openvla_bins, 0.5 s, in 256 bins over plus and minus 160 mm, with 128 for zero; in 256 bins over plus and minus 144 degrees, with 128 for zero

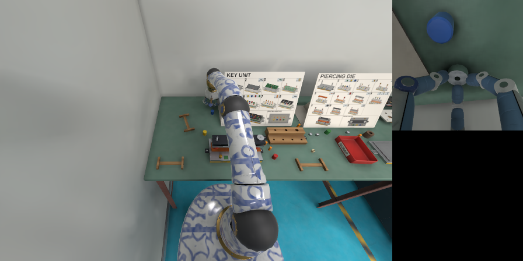R 103 -185 988, 5 38 93, -77 -58 28, 19, tips 0 -23 146, 15 14 145, -8 4 140. Base. Camera 687, 0 -61 -79

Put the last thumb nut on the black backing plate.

125 113 89 128 130 132 8 128 128 128 129 126 128 128 128 128 128 128 128
